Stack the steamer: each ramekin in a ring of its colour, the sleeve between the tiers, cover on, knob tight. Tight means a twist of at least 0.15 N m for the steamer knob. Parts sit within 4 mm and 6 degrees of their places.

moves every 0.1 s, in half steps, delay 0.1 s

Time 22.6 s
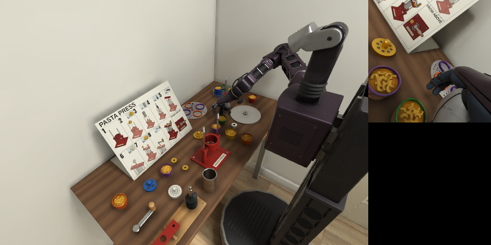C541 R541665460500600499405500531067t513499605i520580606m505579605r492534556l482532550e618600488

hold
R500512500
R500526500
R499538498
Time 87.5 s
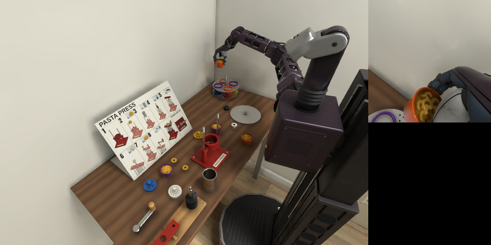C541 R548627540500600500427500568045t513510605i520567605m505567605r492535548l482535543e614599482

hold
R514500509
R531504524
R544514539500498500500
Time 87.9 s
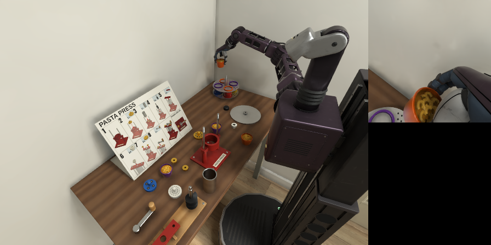C541 R551627542500600500426500568045t513510605i520567605m505567605r492535548l482535543e615600482

R546526545
R531544534
R510560520
R496574511
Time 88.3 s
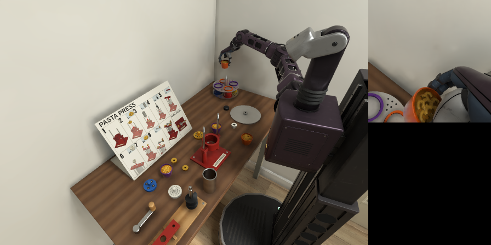C541 R558637550500600499426500567045t513510605i520567605m505567605r492535548l482535543e614602482

R492578506
R499568506
R505556504
R507546500
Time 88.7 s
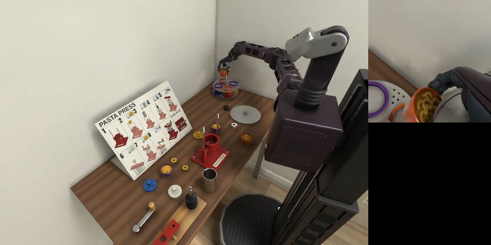C541 R557654552500600500426500567045t513510605i520567605m505567605r492535548l482535543e612605483

R504536499
R502520499
hold
R499498496502500499500
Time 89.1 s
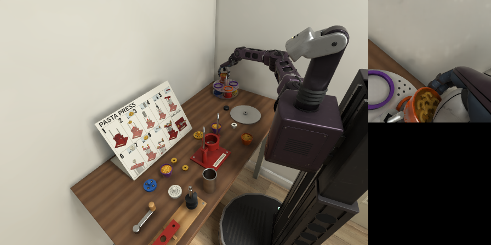C541 R558658553500600500426500567045t513510605i520567605m505567605r492535548l482535543e612606483

hold
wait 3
R500498497
R500500497
R500504497
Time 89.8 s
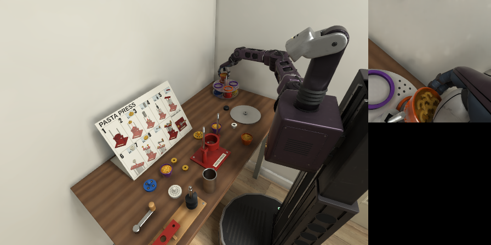C541 R558658553500600500426500567045t513510605i520567605m505567605r492535548l482535543e612606483

R499508496
R499508496
R500508497
R500508497
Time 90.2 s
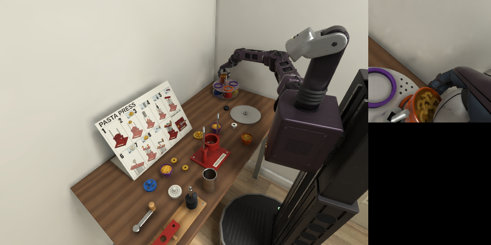C541 R558660553500600500426500567045t513510605i520567605m505567605r492535548l482535543e612607483

R500506497
hold
R499498496
hold
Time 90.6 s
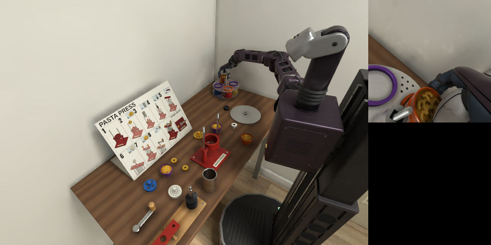C541 R558661553500600500426500567045t512510605i520567605m505567605r492535548l482535543e612607483

hold
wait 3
Rt502513499i499493499m500493499r500501500
Rt500504500i500498500m500498500r500501500
Rt500499500i500501500m500501500r500499500
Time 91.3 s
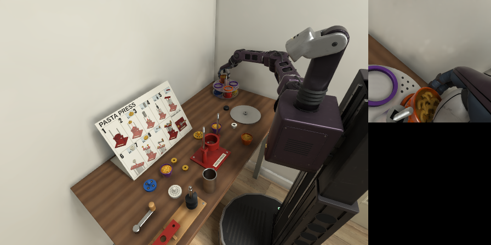C541 R558661552500600500426500567046t513509605i520567605m505567605r492536548l482535543e612607483

Rt500497500i500503500m500503500r500499500
Rt500495500i500506500m500506500
Rt500493500i500509500m500508500r500500503l500499503
Rt500496500i500506500r500499503
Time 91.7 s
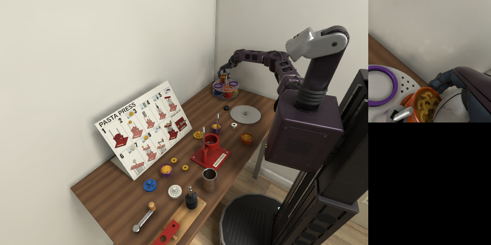C541 R558661552500600500426500567057t513504605i520573605m505573605r492534548l482534544e612607483

Rm500503500r500499506l501498503
Rl501499504
hold
Rr500500502
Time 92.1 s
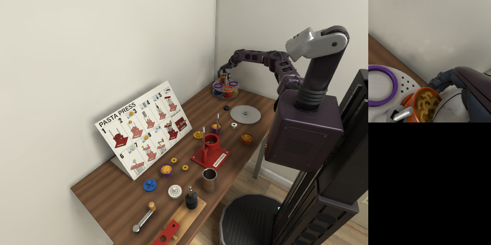C541 R558661552500600500426500567061t513502605i520576605m505576605r492533554l482533549e612607483

Rl500500501
Rl500500501
R499492498t500497500i500503500m500503500
R498472497
R494450495i500503500m500503500
R481432494500498500500
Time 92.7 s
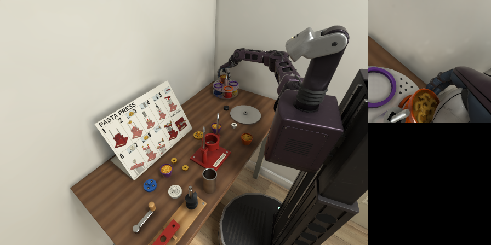C541 R558657552500600500426500567066t513499605i520579605m505579605r492533555l482533550e612606483

R466426491500496500500
R454450479500494500500
R450480463500488500500
R446496438500476500500
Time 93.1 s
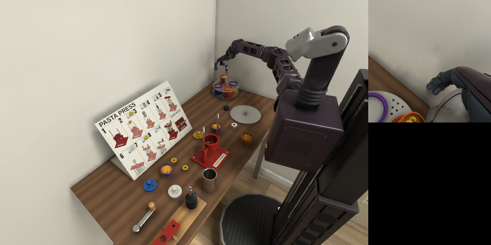C541 R548645548500600500422500563068t513499605i520580605m505579605r492533555l482533550e609603483

R443502415500468500500
R447504403500464500500
R449506398498462501500
R449506396498460501500
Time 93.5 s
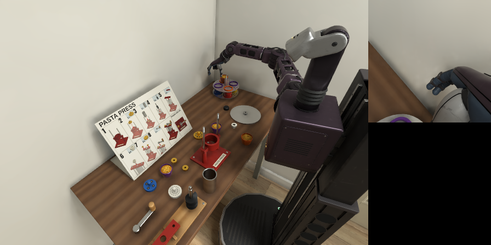C541 R536646529500600501409500541068t513499605i520580605m505579605r492533555l482533550e613604482

R449508396500460500500
R451508394500462500500e494494499
R452508393498462501500e487494502
R452506393498460501500e480494503
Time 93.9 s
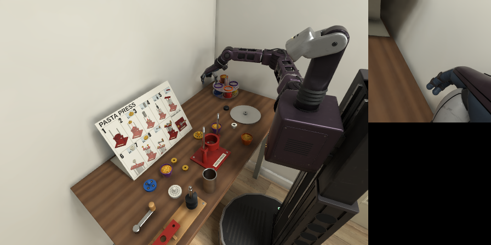C541 R527647509500600501401500516068t513499605i520580605m505579605r492533555l482533550e612604483

R453508395497460500500e471494504
R453506395497460500500
R453508395500460500500
R453508395500460500500
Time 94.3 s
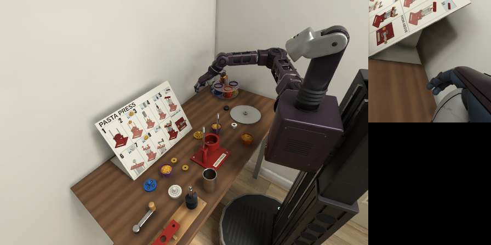C541 R517649487500600500401500486068t513499605i520580605m505579605r492533555l482533550e604602484

R453508395498462501500
R455506396498464501500e442488499
R455506394500462500500
R455506396500464500500
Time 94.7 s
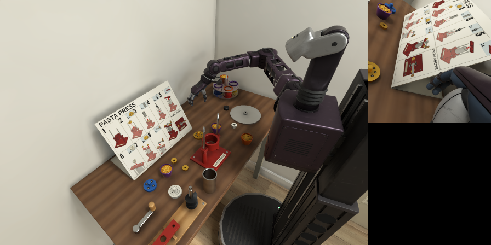C541 R506651461500600501411500455068t513499605i520580605m505579605r492533555l482533550e591600483

R453508395498464501500
R455508396498466501500
R455506396500466500500e418496477
R455508396500468500500e412498469
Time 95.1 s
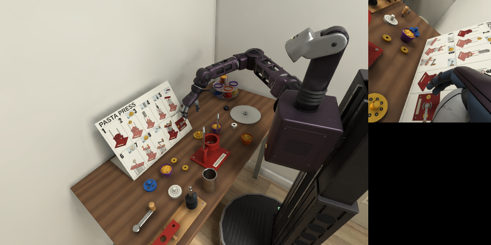C541 R497653441500600500423500436068t513499605i520580605m505579605r492533555l482533550e573600479

R453508395500470500500e412504463
R455508396498472501500e415504457
R453508398498476501500
R453510398500482500500
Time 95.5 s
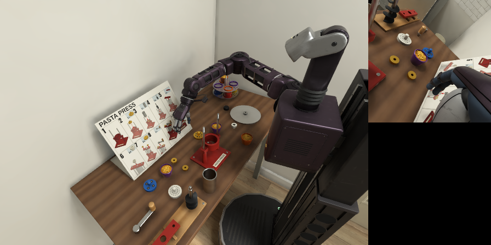C541 R487655419500600500440500420068t513499605i520580605m505579605r492533555l482533550e553601469

R453512398500490500500
R452514396e429502433
R453516400e432502426
R455518404500500503500e442506426
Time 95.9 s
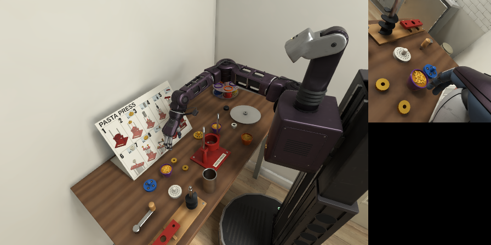C541 R475658394501600500445500416068t513499605i520580605m505579605r492533555l482533550e537602454

R460524407500498503500
R472528433
R483526458
R494514482
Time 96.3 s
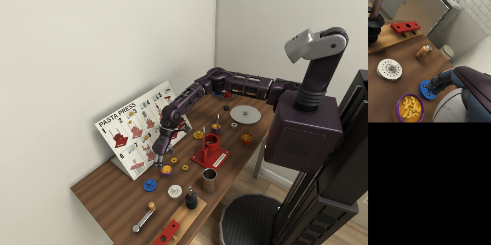C541 R469663380500600500446500416068t513499605i520580605m505579605r492533555l482533550e529606441

R499504496500498500500
R502500499500498500500
hold
R502504499
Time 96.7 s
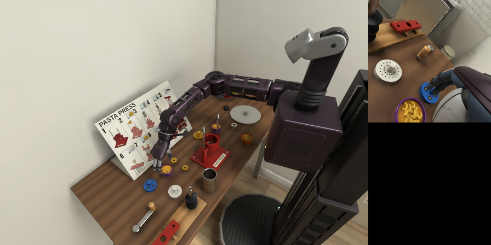C541 R468664378500600500447500415068t513499605i520580605m505579605r492533555l482533550e528607441

R502524499
R503544498t500507500i500493500m500493500
R502552499t500511500i500488500m500488500
R502546499t500511500i500489500m500488500
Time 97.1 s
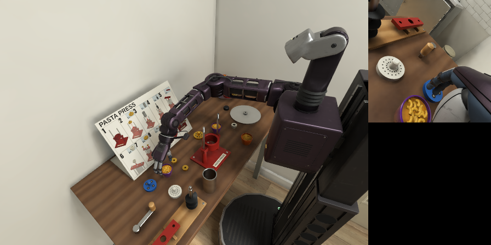C541 R468671378500600500447500415061t513502605i520576606m505576606r492533555l482533550e528612440

R502526499t500506500i500489500m500488500
R502508499t500502500i499500500m500500499
Rt500509500i499498500m500498499r500501498l500500498
Rt501518498i499496499m500496498r500500497
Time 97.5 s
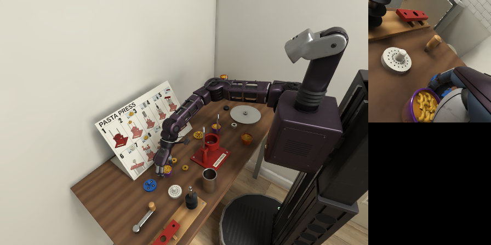C541 R468676378500600500447500415048t513508605i520569606m505569605r492534555l482533550e528614440

Ri499494499m500494499l501500498
Rt501518497i499490499m500490498r500500498l501500498
Rt501518497i499488499m500488498r500500498
Rr500500498l500500498
Rm500490498r500500498l500500498
hold
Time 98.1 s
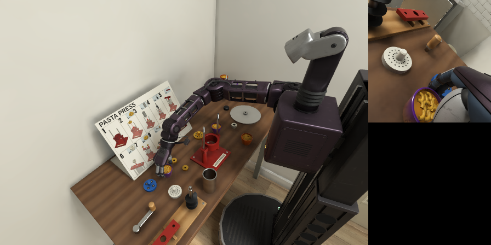C541 R468676378500600500447500415045t513509604i520567605m505567605r492533550l483533545e528614440

R503500498i499491499r499500498l500501498
hold
hold
R500496500r500501499l500501499
R497478500500502500500e501478502
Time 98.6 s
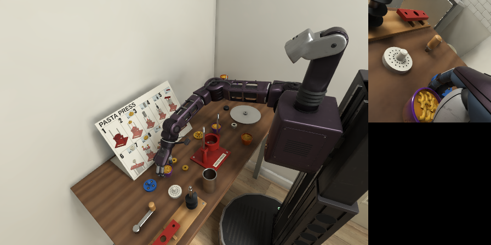C541 R468676379500600500447500415045t513509604i520567605m505567605r492534548l482534544e528614440

R493458500500506500500
R490440503500512500500
R488432511500518500500r500501499l500501499
R498432531501524502500
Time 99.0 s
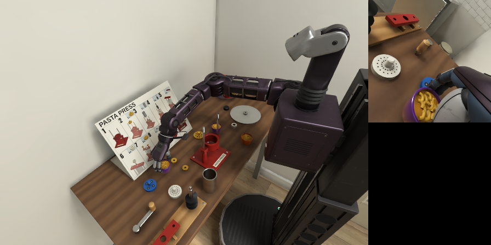C541 R466662381500600500438500422045t513509604i520567605m505567605r492535547l482535543e528606441

R514442552500530500500
R529452568500534500500e541434552
R539458578500536500500e552432556
R546464581500536500500e561440557
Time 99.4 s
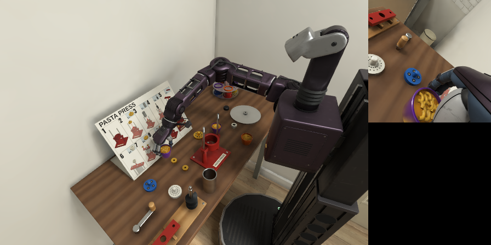C541 R471654394499600500422499438045t513509604i520567605m505567605r492535547l482535543e537591452

R547468582502536499500
R548472584500536497500
R548474587499536498500
R546478588500536500500e570482547
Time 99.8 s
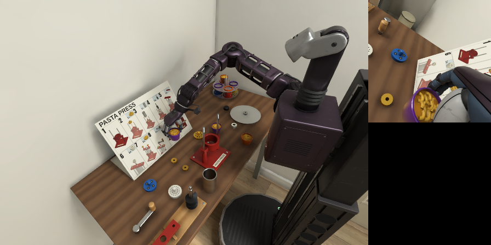C541 R481647414499600499408499461045t513509604i520567605m505567605r492535547l482535543e552584464

R542482589502536499500e567484539
R537486585502536499500e562492533
R531492582502534499500e556498528
R521494564502526499500
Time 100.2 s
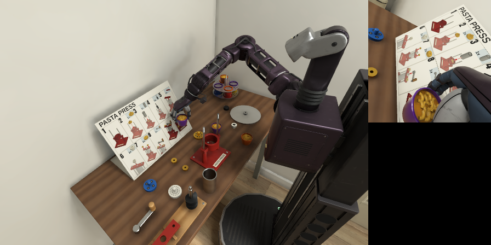C541 R490644435499600500401499490045t513509604i520567605m505567605r492535547l482535543e566582473

R512496543502518499500
R507498522
R504498505500502500500
R500498497
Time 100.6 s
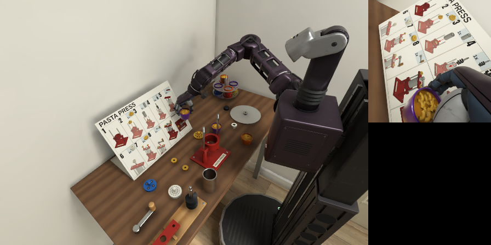C541 R491644440500600500400500496045t513509604i520567605m505567605r492535547l482535543e570582474

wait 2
Rt500519497r500501500
B500500496
B500500484
B500501467
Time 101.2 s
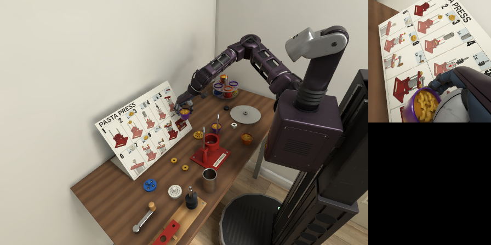C541 R492644440500600500400500496045t512509604i520567605m505567605r492536547l482535542e572582475

B500501451
B500501441
B500501435
B500501434
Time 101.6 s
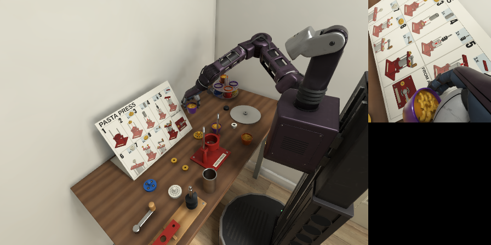C541 R505644455500600500401500512045t512509604i520567605m505567605r492536547l482535542e592582477

B500501437
B500501448
B500501460
B500501477
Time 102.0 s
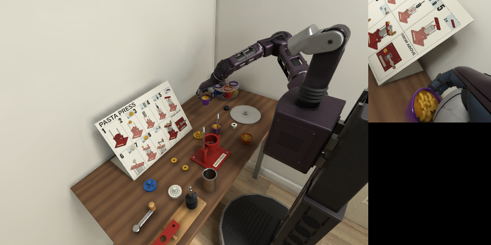C541 R524644471499600500405499530045t512509604i520567605m505567605r492536547l482535542e610582476

hold
hold
hold
hold
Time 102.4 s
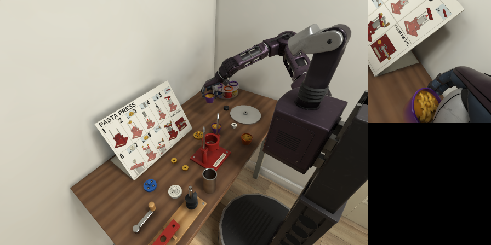C541 R525644471500600500405500532045t512509604i520567605m505567605r492536547l482535542e612582476

hold
R512498516500508500500
R526500538500518500500
R538504564500528500500
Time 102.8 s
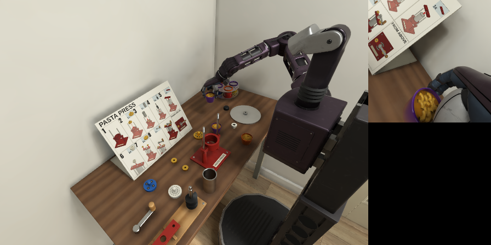C541 R528644476499600500407500537045t512509604i520567605m505567605r492536547l482535542e614583476

R544506582502534499500t502520497m500491499
R544510592502538499500
R542516596500538500500
R539520601500538500500
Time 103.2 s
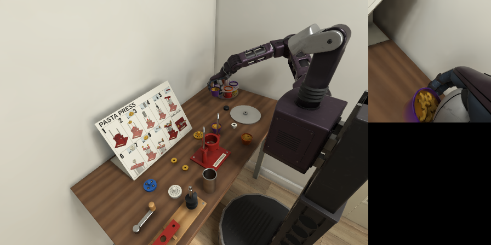C541 R537647496500600500421500561045t512509604i520567605m505568606r492536547l482535542e622587477

R536522601502538499500
R533522600502538499500
R530522593502536499500
R523516573502530499500
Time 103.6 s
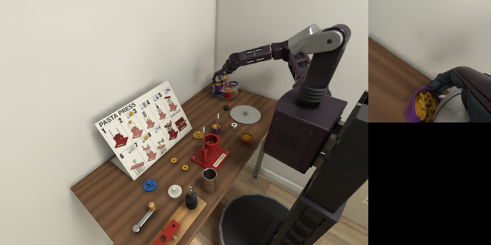C541 R545653518500600499441501581045t512509604i520567605m505568606r492536547l482535542e621592478

R513508548503520500500
R505502524501510502500
hold
hold
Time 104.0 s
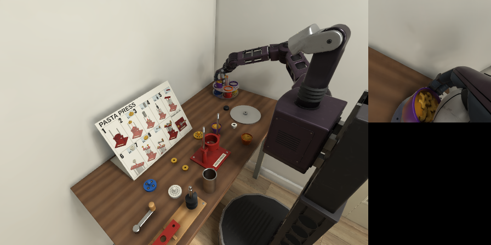C541 R547654525500600499449501586045t512509604i520567605m505568606r492536547l482535542e619594478

R499496496502500499500
hold
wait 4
R498498497
hold
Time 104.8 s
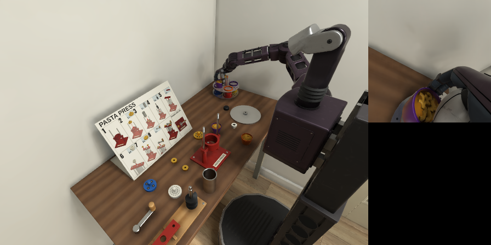C541 R547654525500600500449500586045t512509604i520567605m505568606r492536547l482535542e619593478

hold
hold
R505500514500508500500
R507504532500516500500
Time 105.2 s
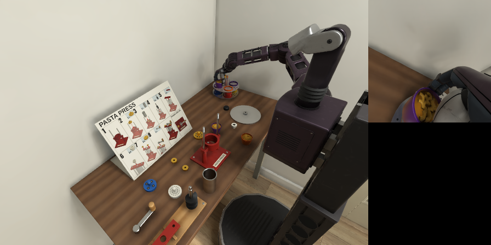C541 R547654526500600500451500587045t512509604i520567605m505568606r492536547l482535542e618594479

R505508544501520502500
R503508548501524502500
R499506538500522500500
R495506524502516499500
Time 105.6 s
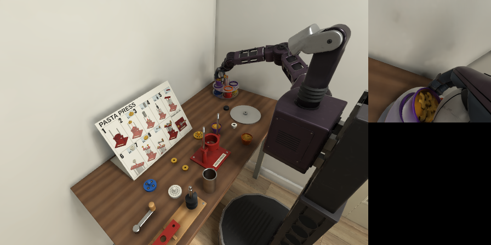C541 R547656536500600499466501594045t512509604i520567605m505568606r492536547l482535542e611596479

R497502510
hold
hold
hold
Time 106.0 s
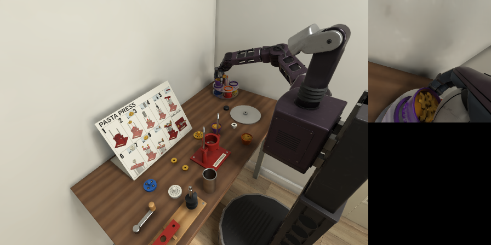C541 R547657538500600500469500595045t512509604i520567605m505568606r492536547l482535542e610597479

hold
R500500497
R500504497
R500506497t503519498m500490498
R500508497
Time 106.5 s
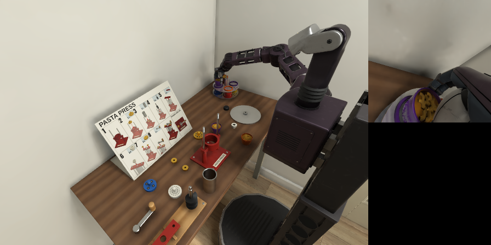C541 R547658538500600500469500595045t513509604i520567605m505567606r492536547l482535542e610597479

R500508497
R500508497
R500506497t500520497e496500501
R500502497e496498501
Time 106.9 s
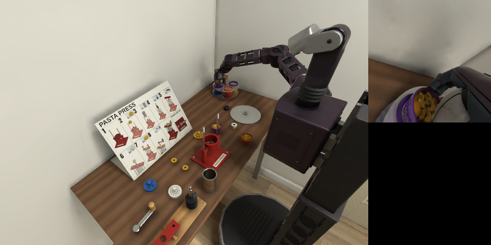C541 R547660538500600500469500595045t514509605i520567605m505567606r492536547l482535542e609598479

R500500497e497496500
Re500500500
hold
hold
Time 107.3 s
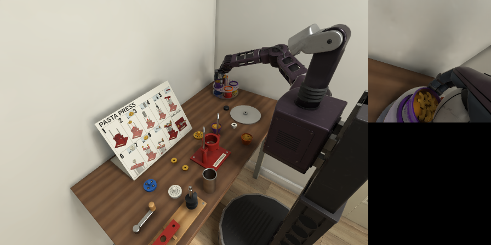C541 R547660538500600500469500595045t513509605i520567605m505567606r492536547l482535542e609598479

R500500497t500511499i500495500m500495499
Rt500501500i500499500m500499500
Rt500498500i500502500m500502500
Rt500496500i500504500m500504500
Rt500493500i500508500m500509500r500500501l500500501
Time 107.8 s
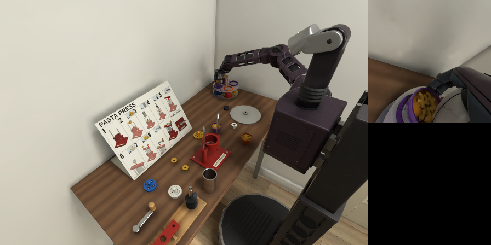C541 R547661538500600500469500595050t513507605i520570606m505569606r492536547l482535542e609598479

Rr500500503l500499503
Rt500497500m500505500r500499503l501497504
Rr500498505l500499503
Rt499501500r500499503l501498503
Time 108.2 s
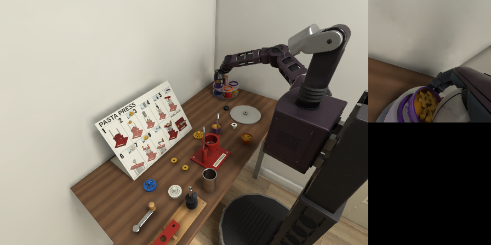C541 R547661538500600500469500595062t513502605i520576606m505577606r492535551l482533546e609598479

Rm500499500r499501503
Rr500500502l501499502
hold
Rr500500501l500500501
R500488497t500497500i500503500m500503500r500500501l500500501
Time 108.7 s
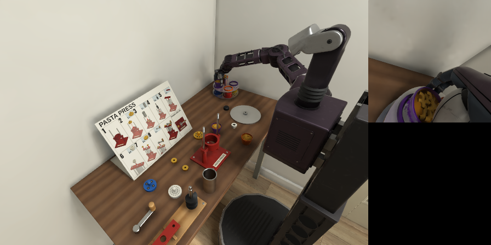C541 R547661538500600500469500595061t512502605i520576606m505576606r492534554l483532549e609598479

R500470497
R500462493
R497468482500496500500r500499501l500501501
R492478463500490500500
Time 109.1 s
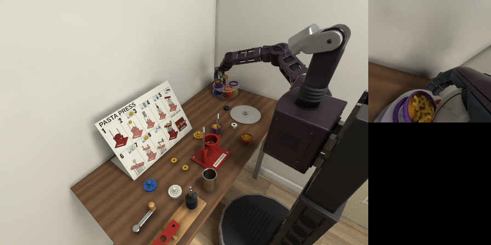C541 R547655537500600500469500595067t512499605i520579606m505579606r492534555l482532549e611595479

R486490435500482500500
R484496412500474500500
R481498399500470500500e536486495
R481500394498468501500e526484495
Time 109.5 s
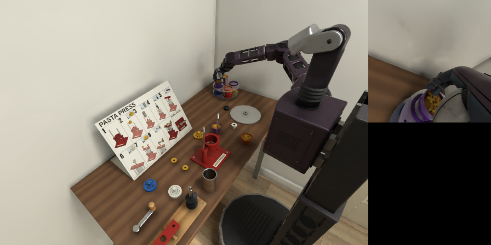C541 R544653522500600501454499589067t512499605i520579606m505579606r492534556l482533550e618592478

R479504393497468500500
R481508392499468498500
R481508392499468498500
R482510393497468500500
